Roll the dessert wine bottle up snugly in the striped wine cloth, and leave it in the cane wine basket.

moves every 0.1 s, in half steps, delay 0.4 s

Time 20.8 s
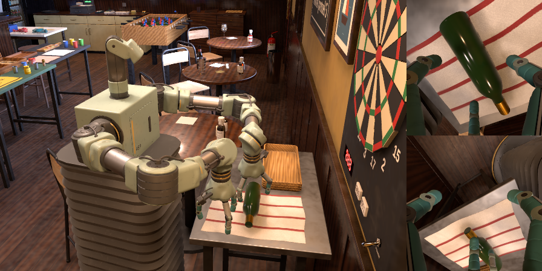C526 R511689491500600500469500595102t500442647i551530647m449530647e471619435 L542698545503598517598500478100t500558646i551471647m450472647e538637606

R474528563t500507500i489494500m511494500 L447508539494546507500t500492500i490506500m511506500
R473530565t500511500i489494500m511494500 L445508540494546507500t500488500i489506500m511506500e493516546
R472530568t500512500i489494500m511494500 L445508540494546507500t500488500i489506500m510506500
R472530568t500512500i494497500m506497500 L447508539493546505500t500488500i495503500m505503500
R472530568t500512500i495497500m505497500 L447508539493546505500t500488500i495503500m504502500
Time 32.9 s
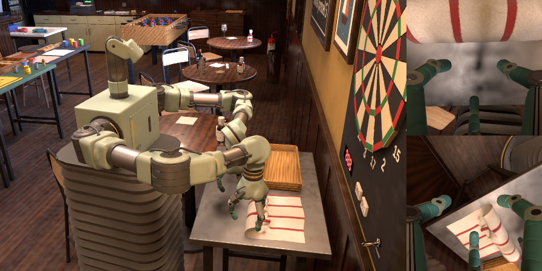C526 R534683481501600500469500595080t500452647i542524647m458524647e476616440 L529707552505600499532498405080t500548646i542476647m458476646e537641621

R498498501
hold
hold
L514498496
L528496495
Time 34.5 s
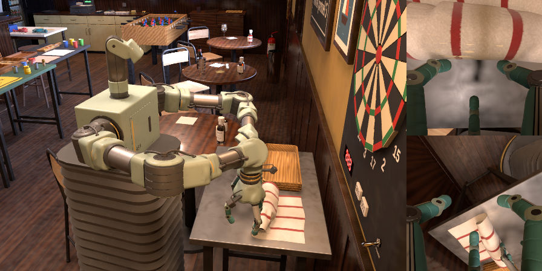C526 R532683479500600500469500595080t500452647i542524647m458524647e475616438 L545707549510600498531495405080t500548646i542476647m458476646e537640620

L584494482497500493500
L568500487
L546500492
L519486499
L489468505501500502500
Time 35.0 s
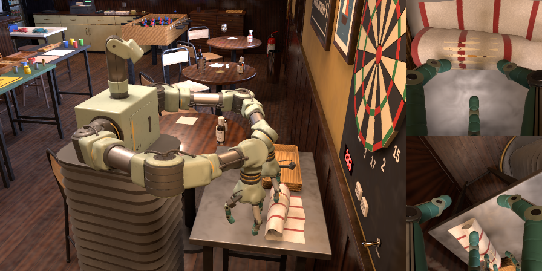C526 R532683479500600500469500595080t500452647i542524647m458524647e475616438 L563703545515599497531493405080t500548646i542476646m458476646e538635615

L446464512502500510500i499499500
L413474519502500516500
L404508520503500518500
L421536518504500516500
L451564512
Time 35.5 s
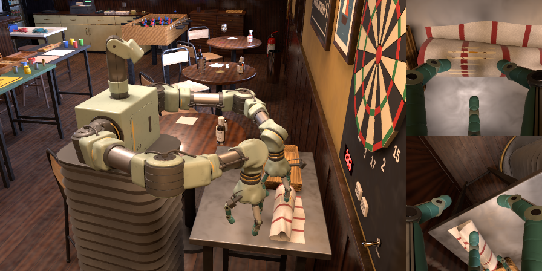C526 R532683479500600500469500595080t500452647i542524647m458524647e475616438 L569699544515599497531493405080t500548646i542476646m458476646e539633613

L476576506
L492574501
L498562501
L498540501
hold
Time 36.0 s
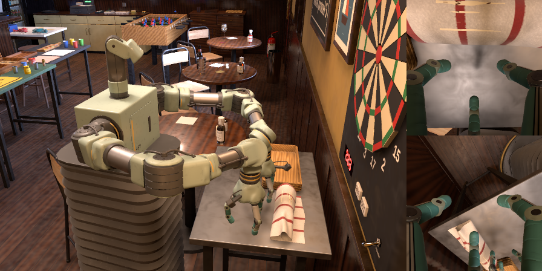C526 R532683479500600500469500595080t500452647i542524647m458524647e475616438 L554707547506600499531498405080t500548646i542475646m458476646e538637616

hold
hold
hold
L514498498
L528496495
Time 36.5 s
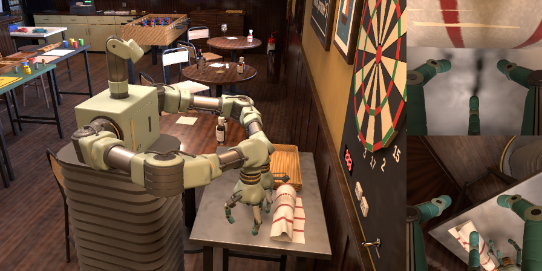C526 R532683479500600500469500595080t500452647i542524647m458524647e475616438 L554715547505600499531498405080t500548646i542475646m458476646e537643615

L540488492
L546480490499500498500
L548468491498500494500e502490484
L548460491498500494500i500501500
L553456491497500493500
L558456489499500492500
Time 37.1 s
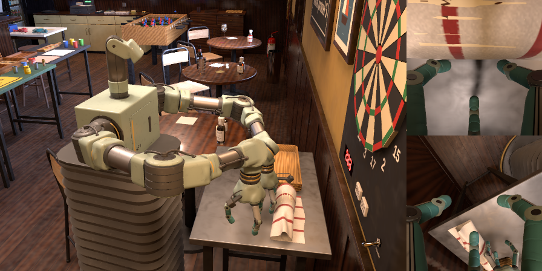C526 R532683479500600500469500595080t500452647i542524647m458524647e475616438 L559715546505600499531498405080t500548646i542475646m458476646e538642613

L568458487499500492500
L574464484499500492500
L582470483499500492500
L586478482499500492500
L586488484499500492500
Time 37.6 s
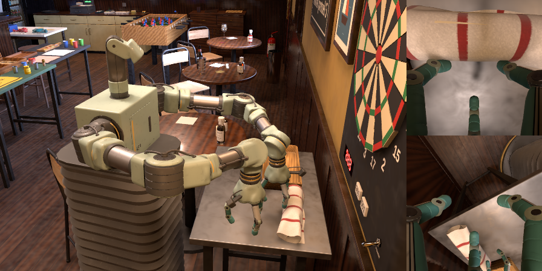C526 R532683479500600500469500595080t500452647i542524647m458524647e475616438 L570707544509600498531495405080t500548646i542476646m458476646e538638610

L583496485499500492500
L566502488
L546500492498498496500
L521484498498496496500
L503466501497492499500i500499501
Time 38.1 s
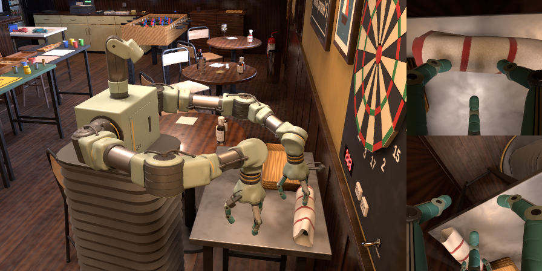C526 R532683479500600500469500595080t500452647i542524647m458524647e475616438 L590703539515599497531493405080t500548646i542477646m458476646e538635597

L494462502495482498500
L490470502493468499500
L490486502491458499500
L492492501488454498500
L492496501488452498500
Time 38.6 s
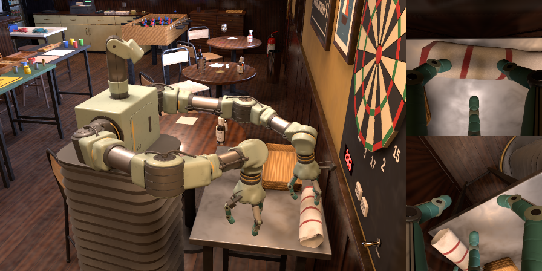C526 R532683479500600500469500595080t500452647i542524647m458524647e475616438 L596700538517599497533491406080t500548646i542476647m458476646e537635592

L492496501488452498500
L491496499489452500500
L492494501489452500500
L491494499489450500500
L492494501490450498500
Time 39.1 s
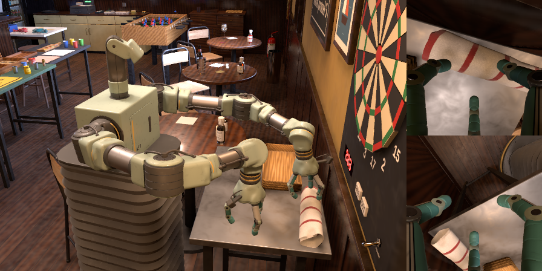C526 R532683479500600500469500595080t500452647i542524647m458524647e475616438 L595697538519598495562484423080t500548646i542476647m458476646e538634595

L492496501490452498500
L492496501490452498500
L491494499489454500500e497518497
L491494499489456500500e500514494
L494496500491464499500e498516494
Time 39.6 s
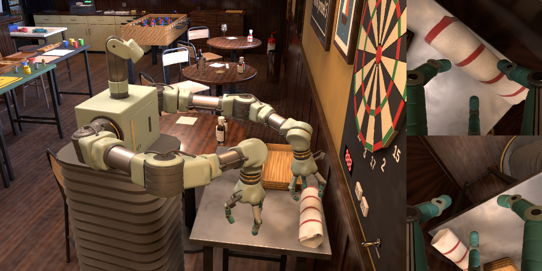C526 R532683479500600500469500595080t500452647i542524647m458524647e475616438 L594697538522598495584479450080t500548646i542476647m458476646e538635597

L494498500493472499500
L496496502
L496496502498492501500
hold
hold
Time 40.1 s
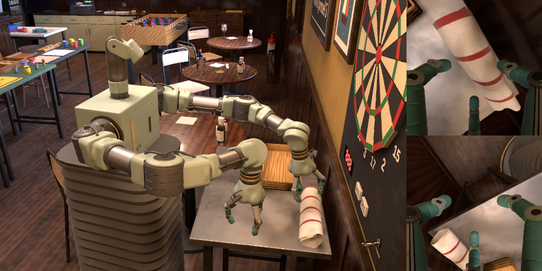C526 R532683479500600500469500595080t500452647i542524647m458524647e475616438 L593697537523597495595476478080t500548646i542476647m458476646e538637598

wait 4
L497496503
hold
hold
hold
L499516503501504502500t500504500i504498499m496498500
L503534501502506504500t500513500i511494499m489494500
L504552500502506506500t500518500i515491500m485491500
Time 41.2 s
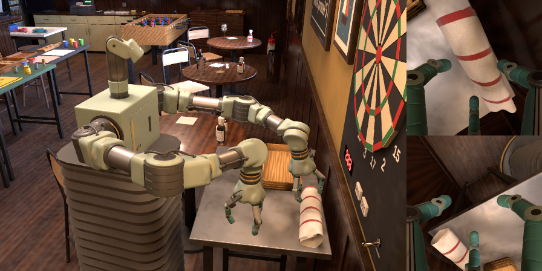C526 R532683479500600500469500595080t500452647i542524647m458524647e475616438 L593697538523597495595476482080t500548646i542476647m458476646e538637598

L507558497t500514500i512493500m488493500
L508560499501502502500
L508560499500502500500
L506550500
L504538500
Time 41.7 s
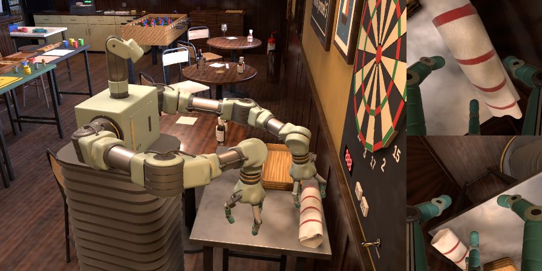C526 R532683479500600500469500595080t500452647i542524647m458524647e475616438 L594702538521598496595479479107t500562647i553469647m447469647e538639597

L502522499
hold
hold
hold
L497496503
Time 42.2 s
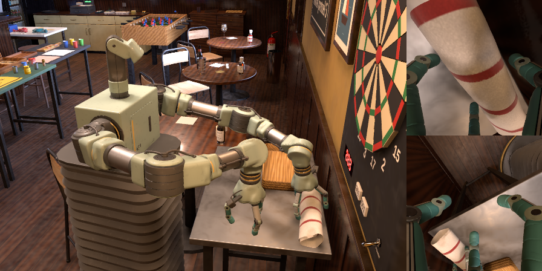C526 R532683479500600500469500595080t500452647i542524647m458524647e475616438 L596714537520598496595479478116t500566647i557467647m443467647e536646591

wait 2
Lt500486500i492505500m508505500
Lt500475501i484509501m516509501
Lt500476501i485509501
Lt500479500i489507500m512507500
Lt500480499
hold
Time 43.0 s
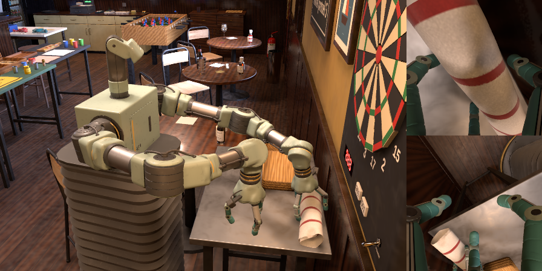C526 R532683479500600500469500595080t500452647i542524647m458524647e475616438 L596715537520598496595479478098t500554647i550471647m449471647e536647591

Lt500477496
Lt500473493
Lt500473493
Lt500473493
Lt500473492
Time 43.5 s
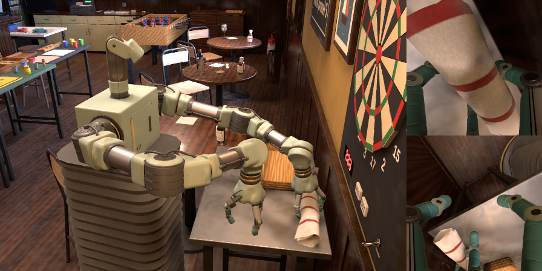C526 R532683479500600500469500595080t500452647i542524647m458524647e475616438 L596715537520598496595479478081t500543649i542470647m459470647e536647591

Lt500473491
Lt500473491m502511500
Lt500473491
Lt500473490
hold
